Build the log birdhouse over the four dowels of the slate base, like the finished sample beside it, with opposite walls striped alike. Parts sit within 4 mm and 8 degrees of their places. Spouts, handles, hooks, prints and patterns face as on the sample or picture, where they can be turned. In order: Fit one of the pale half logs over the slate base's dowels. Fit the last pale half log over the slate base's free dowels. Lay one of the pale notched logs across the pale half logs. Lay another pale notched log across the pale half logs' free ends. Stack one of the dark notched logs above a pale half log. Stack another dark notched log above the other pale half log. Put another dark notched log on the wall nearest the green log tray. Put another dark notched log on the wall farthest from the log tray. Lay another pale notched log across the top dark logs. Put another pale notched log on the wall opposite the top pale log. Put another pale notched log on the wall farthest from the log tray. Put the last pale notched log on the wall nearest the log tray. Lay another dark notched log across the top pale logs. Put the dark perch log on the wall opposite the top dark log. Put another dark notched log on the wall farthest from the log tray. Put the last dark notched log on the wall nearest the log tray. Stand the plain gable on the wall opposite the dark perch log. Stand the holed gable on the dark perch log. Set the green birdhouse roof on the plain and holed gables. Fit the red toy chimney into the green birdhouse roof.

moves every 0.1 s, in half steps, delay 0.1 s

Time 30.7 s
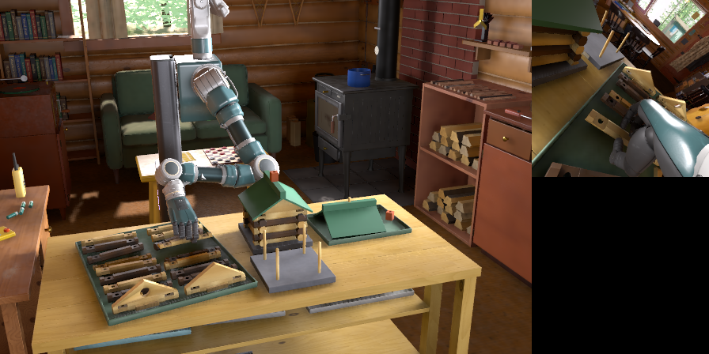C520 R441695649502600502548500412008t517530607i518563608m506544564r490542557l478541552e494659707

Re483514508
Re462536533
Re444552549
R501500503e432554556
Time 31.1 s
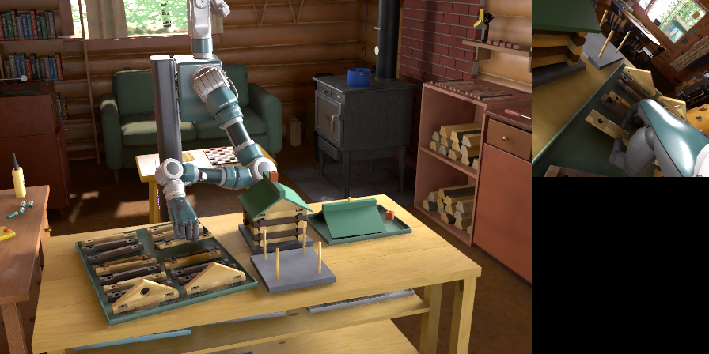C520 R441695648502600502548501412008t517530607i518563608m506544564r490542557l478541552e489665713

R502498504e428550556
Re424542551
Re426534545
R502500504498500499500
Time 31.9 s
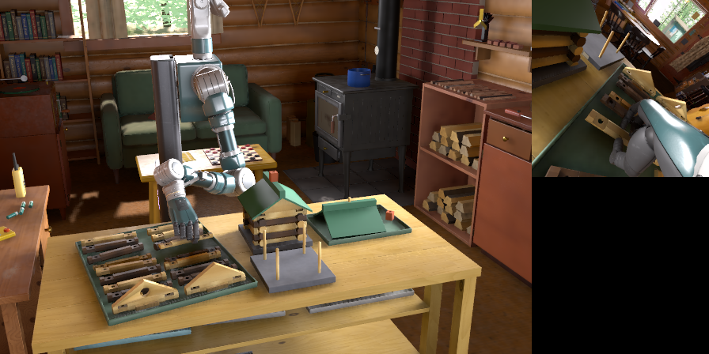C520 R441695649502600502548500412008t517530607i518563608m506544564r490542557l478541552e473675727

R503484502500496500500
R509470501500492500500
R516464498500484500500
R521468497500474500500
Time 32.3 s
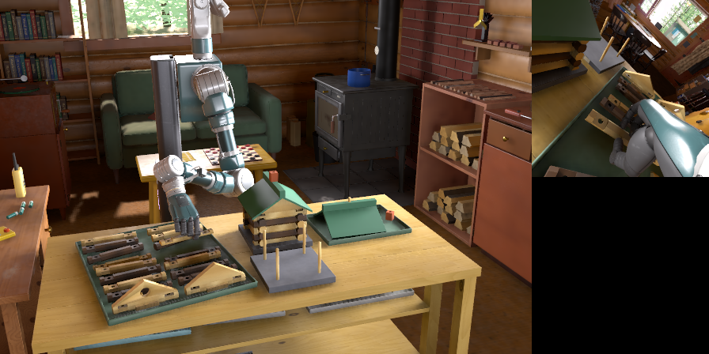C520 R442691648502600502551500414008t517530607i518563608m506544564r490542557l478541552e472675726

R528472494498466499500e460500474
R530478494498464499500e448502481
R533484493500462500500e443502482
R533486493500462500500e439502480
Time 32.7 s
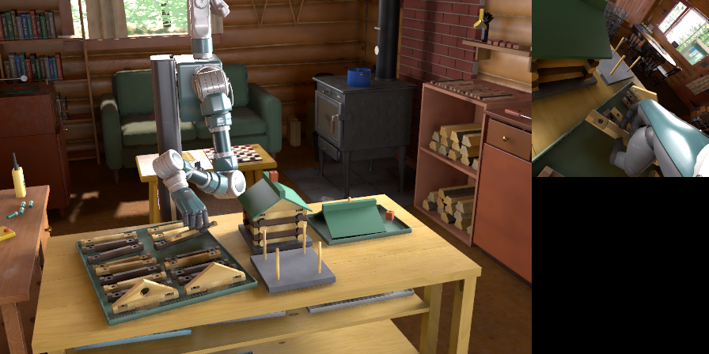C520 R448685646502600502573500431008t517530607i518563608m506544564r490542557l478541552e462675722

R530488494500466500500e448498478
R525490495498470499500e455496478
R519492496498476499500e463496480
R514494500498484499500e468496484
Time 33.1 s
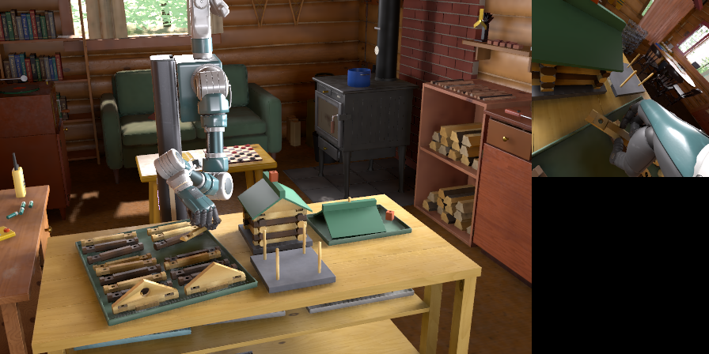C520 R453683645502600501586499449008t517530607i518563608m506544564r490542557l478541552e453675720

R509496501500492500500
hold
hold
hold
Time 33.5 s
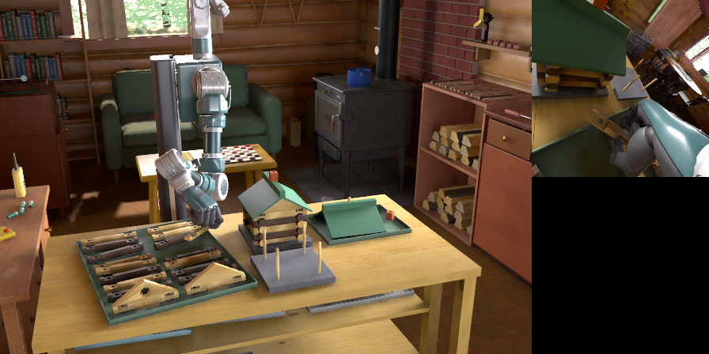C520 R454682644502600502588499452008t517530607i518563608m506544564r490542557l478541552e451675719

R503486502498498499500e477494488
R507472500498492499500e458490480
R514468497500482500500e449486469
R522472493500474500500e446482462
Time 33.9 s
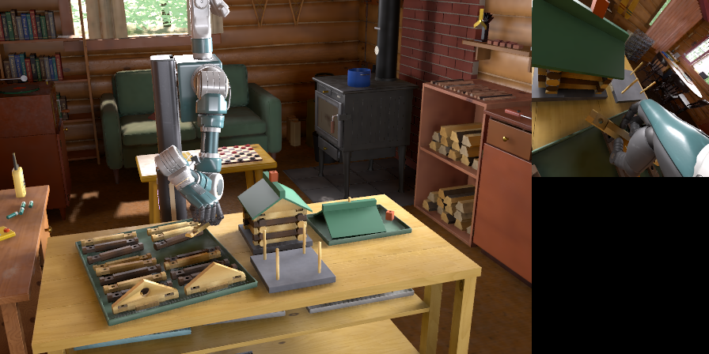C520 R455679644502600501590499455008t517530607i518563608m506544564r490542557l478541552e447674718

R528480490500468500500e440478461
R531484489500462500500e433472459
R533488490500460500500e433466456
R533492490498460499500e436462456
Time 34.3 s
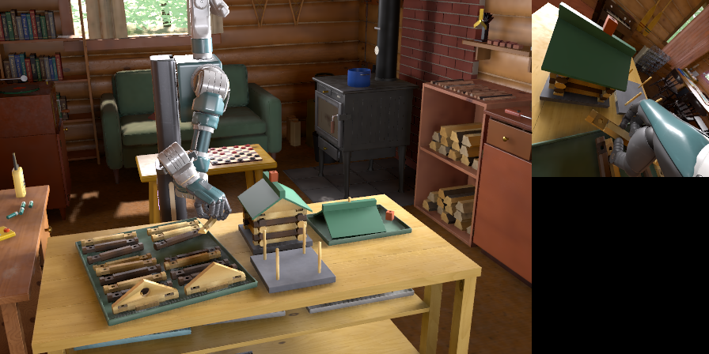C520 R460675641501600501598499479008t517530607i518563608m506544564r490542557l478541552e435670712

R533494490499462497500e442458453
R533494490499462497500e447452449
R533492490500460500500e452446445
R533492490498460499500e459442442
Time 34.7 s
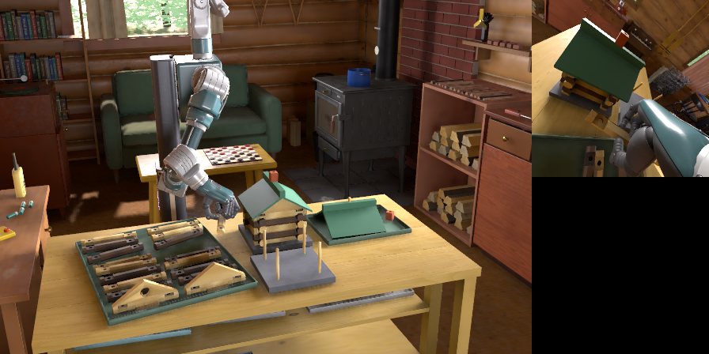C520 R466673638502600501600498507008t517530607i518563608m506544564r490542557l478541552e423662703

R534492491498460499500e467440440
R533492493498460499500e474438440
R533492493500462500500e490440441
R532492492500462500500e510452444
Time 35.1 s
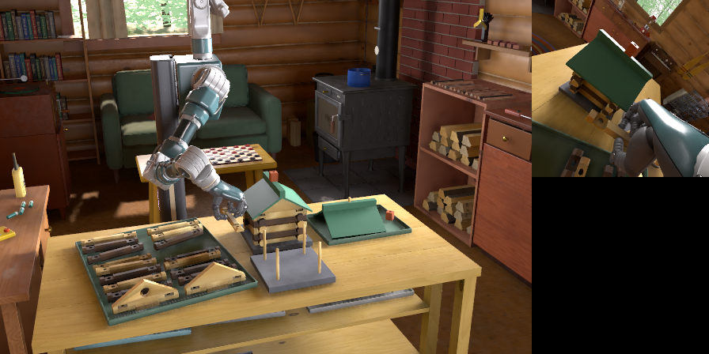C520 R473671636502600501593498535008t517530607i518563608m506544564r490542557l478541552e415651692

R533492493500460500500e515450443
R533494493498460499500e519452445
R533492493498462499500e530458450
R532492495500462500500
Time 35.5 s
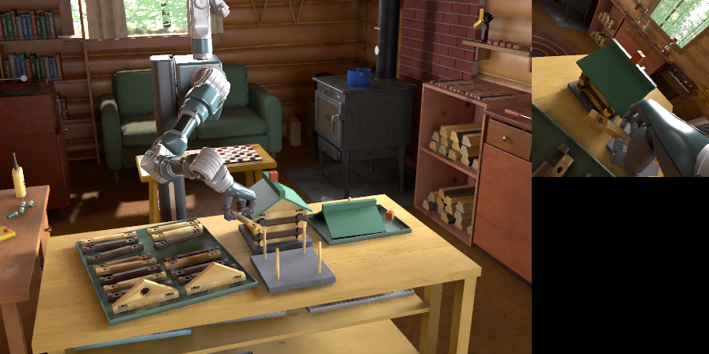C520 R479670633502600501580498560008t517530607i518563608m506544564r490542557l478541552e416641682

R534490496500460500500
R534492496500460500500
R534492496498460499500e548462459
R532492495498460499500e542448458
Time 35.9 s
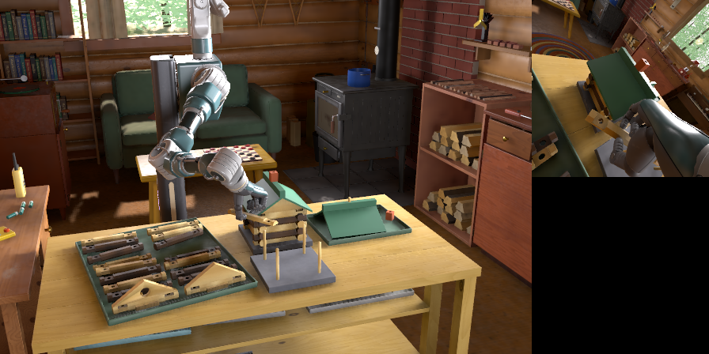C520 R487668631502600501556498583008t517530607i518563608m506544564r490542557l478541552e427633672

R532492495500462500500t501502499i500495497r499501500e546448458
R534492496500462500500
R535492497500460500500
R534492498498460499500
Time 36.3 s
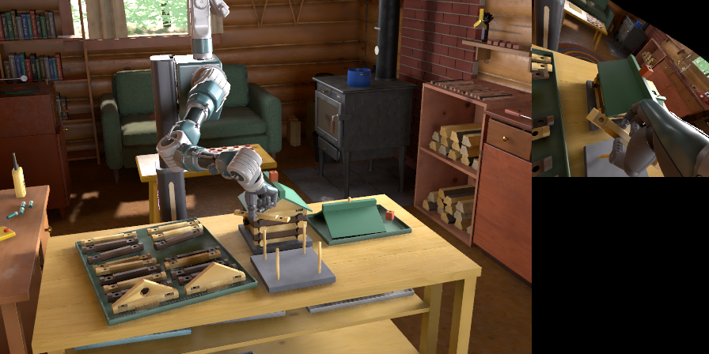C520 R493667630502600502534498594009t519530607i518563607m506544564r490542557l478541552e433626666

R533492497497460501500
R533492497499462502500
R534494498500462500500e564454479
R533498500500462500500e561452483
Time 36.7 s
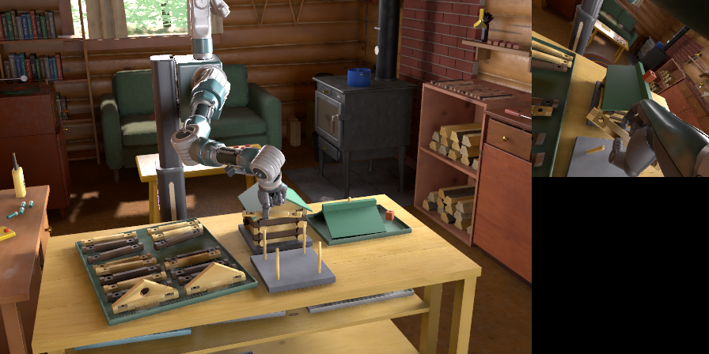C520 R500665628502600502506498600009t519530607i518562607m506544564r490542557l478541552e444620662

R531506501498462499500e561458487
R528510501498466499500
R522520503500472500500
R517526504500478500500
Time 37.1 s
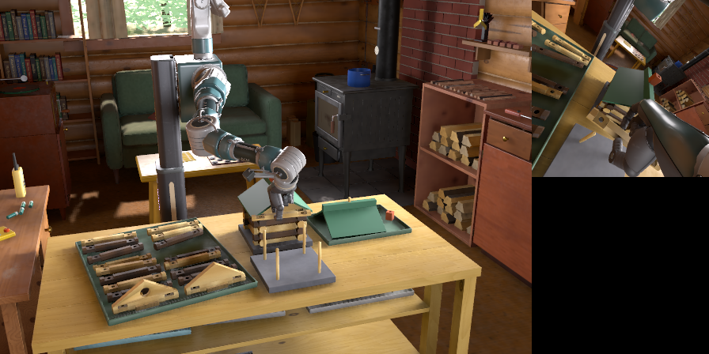C520 R506667627502600501480499598009t519530607i518562607m506544564r490542557l478541552e455612659

R511528505500486500500
R503526507500492500500
R497516508
R497506508
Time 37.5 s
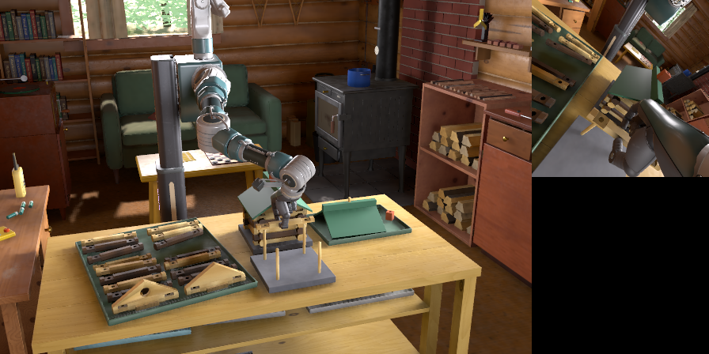C520 R508672627502600502471499596009t519530607i518562607m506544564r490542557l478541552e461610659

hold
hold
hold
R496494509492492502500
R495492511486486503500
